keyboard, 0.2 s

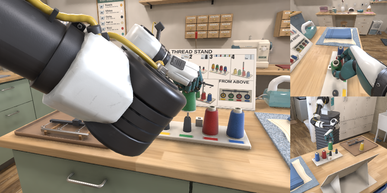R 136 150 595, 27 80 54, 90 0 -44, 22, tips 15 20 124, 14 69 125, 7 45 62, -10 43 56, -22 42 51. Base. Camera 317, -1 28 96, 100 2 0

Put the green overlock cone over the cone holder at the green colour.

> f6 x15
